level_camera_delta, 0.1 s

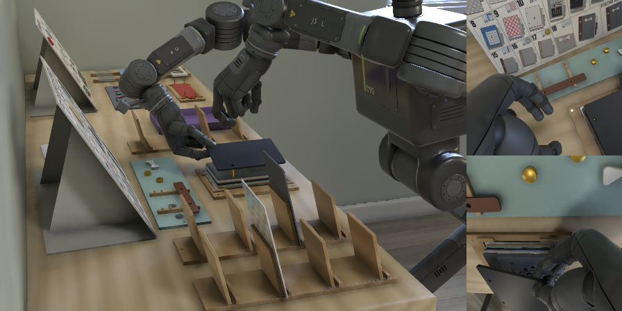R -54 469 1392, 90 16 -40, -9 98 19, 0, tips 15 40 124, 23 53 125, 6 52 125, -10 43 56, -22 42 51. L 15 346 1231, 18 90 41, 90 -31 29, 34, tips 15 -22 124, 24 -71 125, 6 -71 125, -10 -40 66, -21 -40 59. Base. Camera 531, 0 33 94, 100 0 0

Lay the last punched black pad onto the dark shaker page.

R500510500497500500500t506537478i496481490m498482489r500500501l500500500 L500500500500500500499t500500500i500499500m500500500r500500500l500500500 B500500500
